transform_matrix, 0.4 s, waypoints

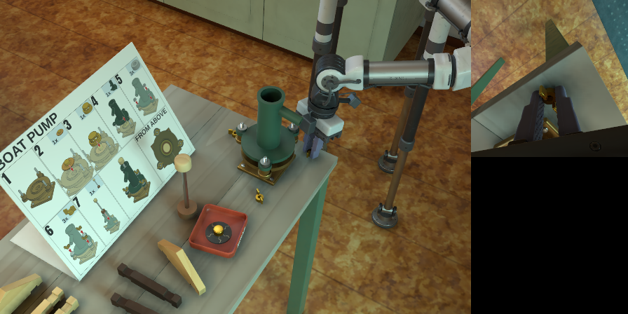R 592 -97 774, 10 -7 -99, 61 79 0, 16. Camera 1557 1 1787, -65 -19 -74, -29 96 0
matrix: -0.787 0.610 0.098 0.592 0.606 0.793 -0.071 -0.097 -0.121 0.003 -0.993 0.774; gripper: 0.016

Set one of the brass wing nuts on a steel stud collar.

matrix: -0.789 0.606 0.098 0.592 0.602 0.795 -0.071 -0.099 -0.121 0.003 -0.993 0.814; gripper: 0.000
